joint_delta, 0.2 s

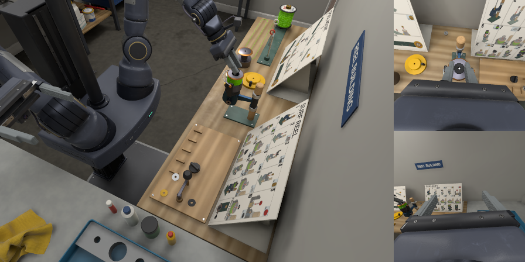R joints 15 -72 -20 135 32 46 114, 215 -309 413, 99 13 -7, 13 -99 -2, 110. L joints 39 -1 42 122 139 -25 28, 463 247 233, 63 -1 -78, -2 -100 0, 25. Torso joints 492. Base. Camera 624 -494 802, -24 57 -79, 91 41 2

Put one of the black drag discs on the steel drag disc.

L500509501504474506523496 B500500500
